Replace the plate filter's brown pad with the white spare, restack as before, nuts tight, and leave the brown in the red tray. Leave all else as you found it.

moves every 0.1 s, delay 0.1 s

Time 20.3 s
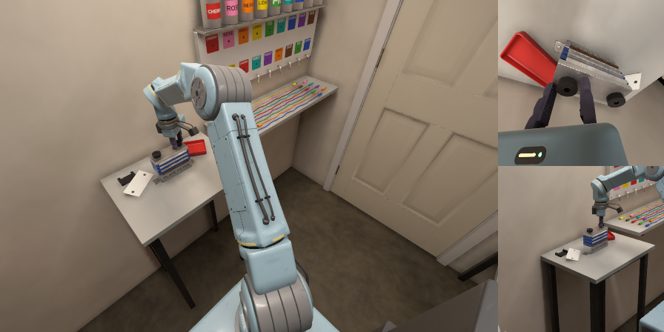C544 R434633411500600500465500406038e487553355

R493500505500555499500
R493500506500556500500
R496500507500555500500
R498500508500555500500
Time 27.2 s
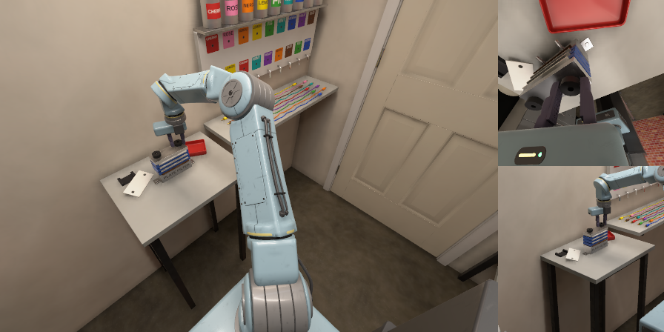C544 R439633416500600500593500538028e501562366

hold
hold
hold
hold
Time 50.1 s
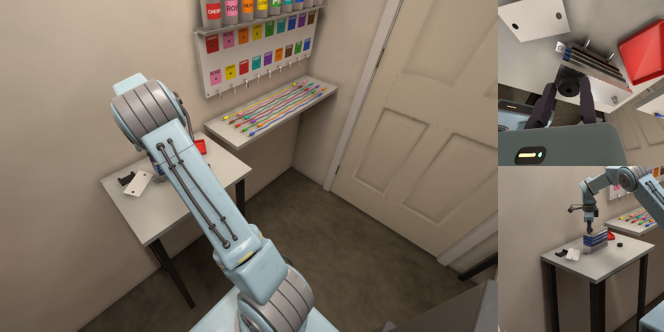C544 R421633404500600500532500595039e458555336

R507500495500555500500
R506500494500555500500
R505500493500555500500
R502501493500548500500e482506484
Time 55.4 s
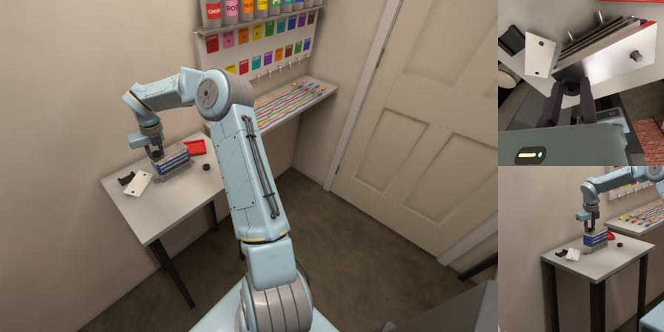C544 R423633402500600500585500553027e491559361

hold
R500500500500500500511
hold
hold
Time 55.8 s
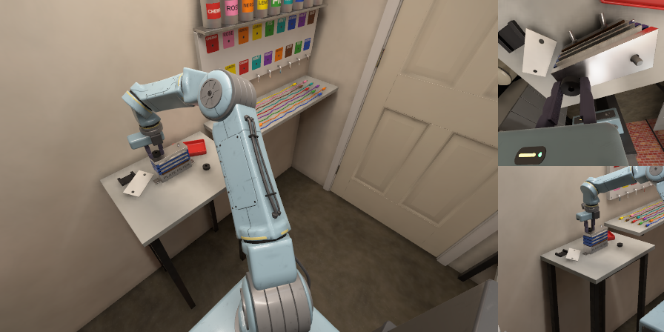C544 R423633402500600500584500554032e491559361

hold
R501500499500505500500
R503500499500517500500
R504500497500529500500
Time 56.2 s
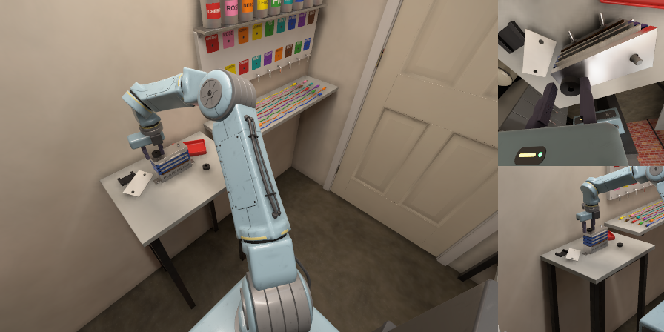C544 R424633402500600500588500548038e491558360

R503500495500539500500
R502500493500545500500e498492493
R499500492500548500500e497493493
R498500492500550500500
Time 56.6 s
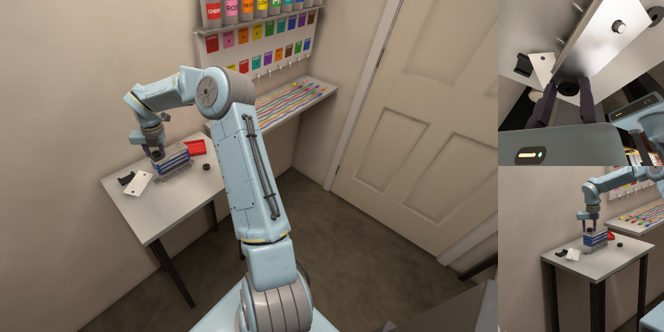C544 R425633399500600500599500488038e490555357

R496499493500550500500
R495500494500550500500
R494500495500551500500
R493500495500552500500
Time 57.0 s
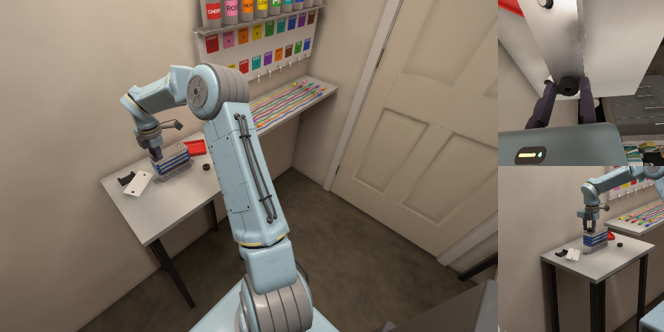C544 R423633396500600500563500423038e485552352

R493500497500553500500
R492500499500553500500
R491500500500554500500
R491500502500554499500
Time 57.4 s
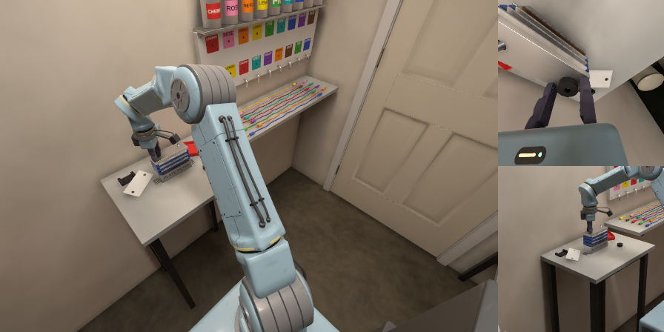C544 R420633395500600500487500401038e478551348

R492500504500554499500
R493500506500554500500e487504496
R495500507500555500500e489504497
R497500508500556500500
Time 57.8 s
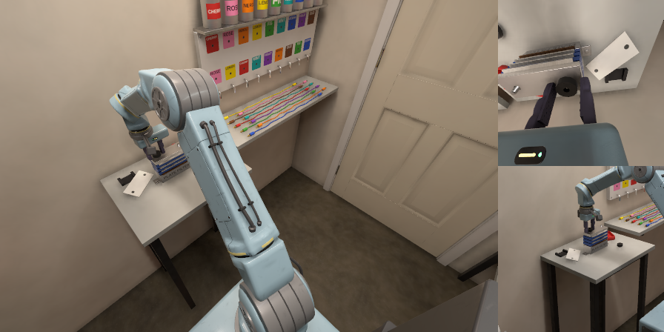C544 R416633397500600500418500443038e472552345

R498500508500555500500
R500500509500556500500
R501501508500555500500
R503500508500555500500
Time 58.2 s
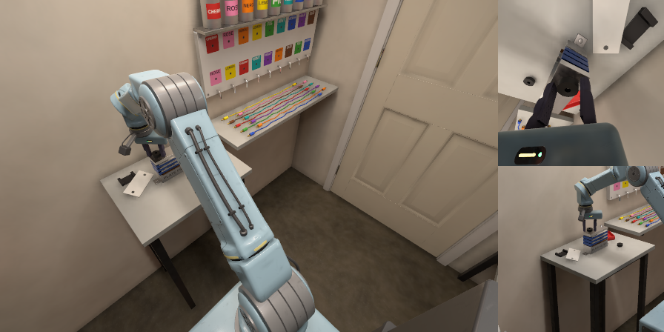C544 R416633401500600500403500524038e466554343

R505500507500555500500
R506500506500555500500
R507500504500555500500
R508500503500555500500
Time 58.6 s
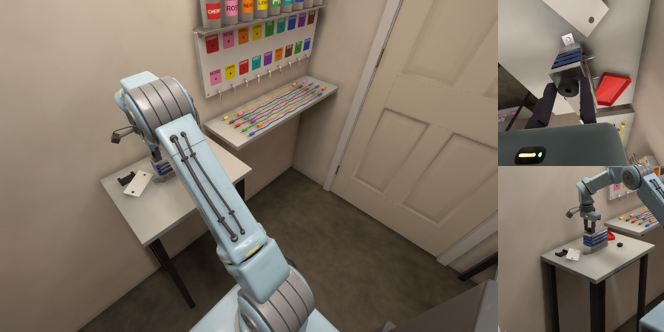C544 R418633403500600500453500588038e462555340

R509500501500556500500e494499493
R509500499499556500500
R509500497500556500500
R507500495500555500500
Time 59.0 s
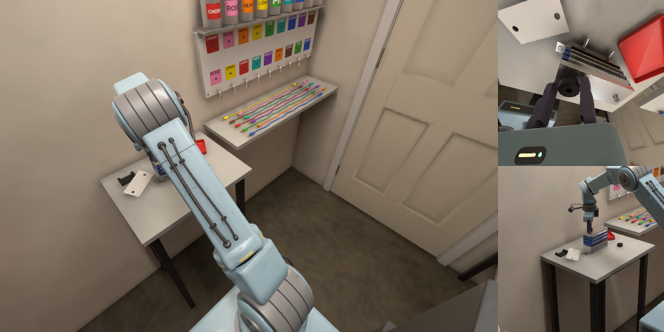C544 R422633404500600500536500593038e458554335

R506500494500555500500
R506500494500555500500
R502501493500550500500
R499501494500539500500e478510483
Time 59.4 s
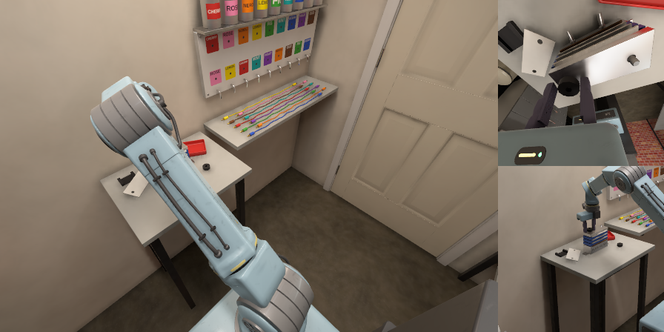C544 R424633401500600500593500536038e452555329

R498500496500526500500e477513484
R498499498500512500500
hold
hold
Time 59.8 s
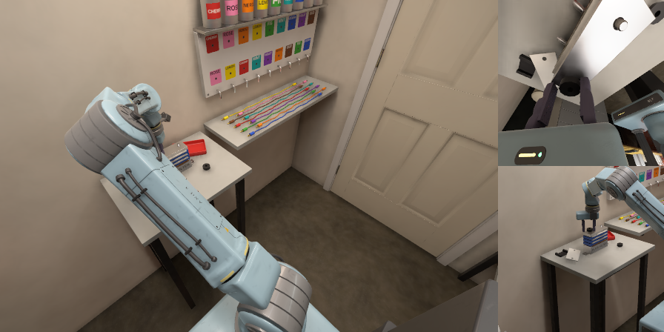C544 R424633400500600500600500504038e446558325

R499500499500500500462
hold
hold
R499501500500499500500
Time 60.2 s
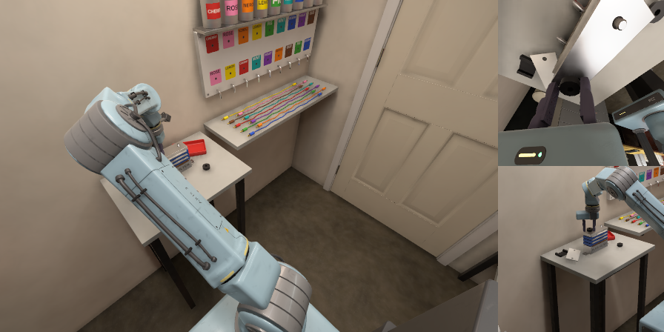C544 R424633400500600500600500503029e446558325

hold
hold
R499501500500497500500
R499501502500478500500
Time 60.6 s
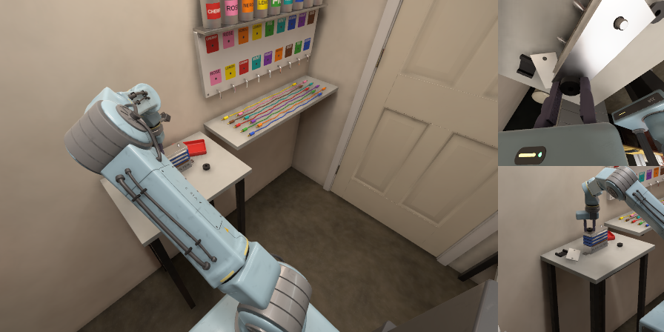C544 R424633400500600500600500504028e446558325

R498501505500457500500
R496501506500446500500
R495501505500443500500
R494501504500442500500
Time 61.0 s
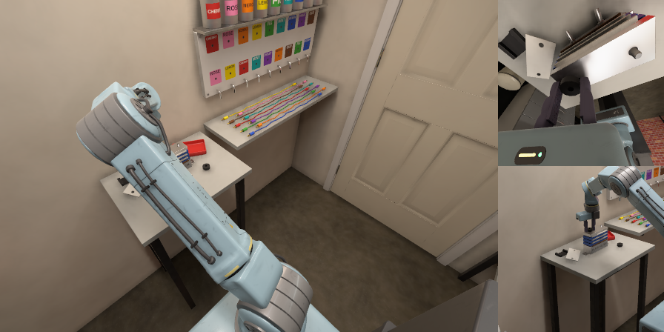C544 R423633402500600500578500563028e452556331

R493501503500443500500
R492501502500444500500
R492501500500444500500
R492501499500443500500
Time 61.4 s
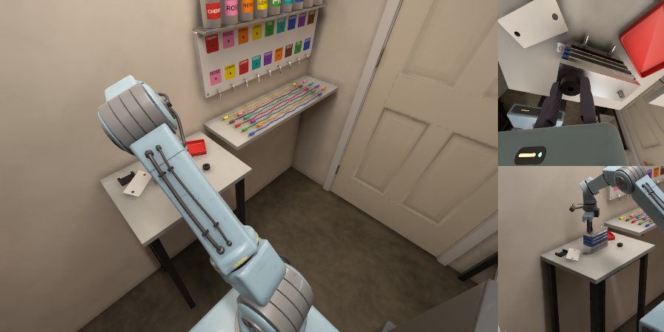C544 R420633403501600500504500600028e457555336

R492501497500443500500
R493501496500444501500
R494501495500443501500
R495501493500443500500
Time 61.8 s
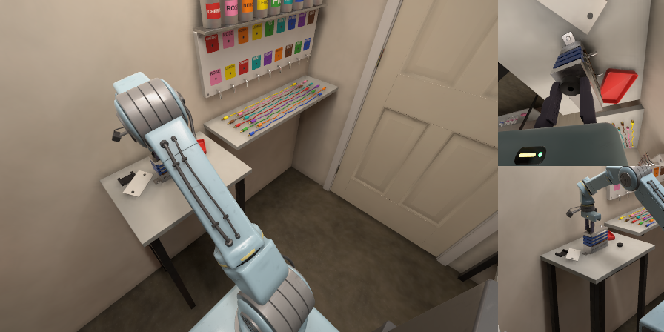C544 R418633402500600500427500569028e462554339

R496501493500444500500
R498501492500443500500
R499501492500443500500
R501501492499443500500
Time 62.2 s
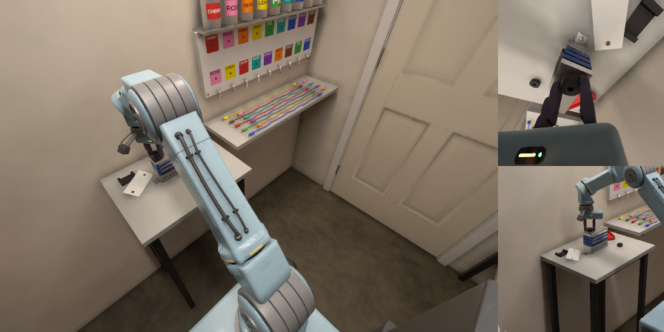C544 R417633399500600501400501491028e467552342

R502501493499443500500
R504501494499444500500
R505501494500444500500
R505501496500445500500
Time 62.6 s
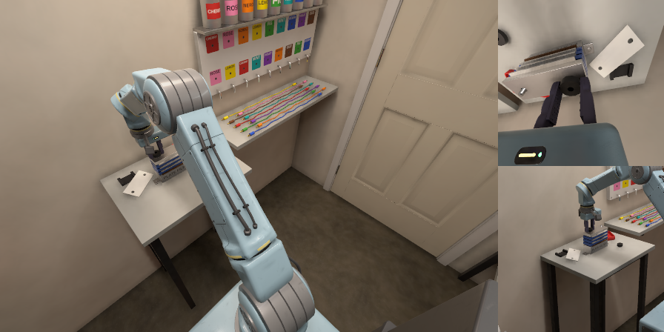C544 R418633397501600500442501419028e473550344

R506500497499446500500e518499511
R506500499499446500500
R506500500499447500500
R506500501499447500500
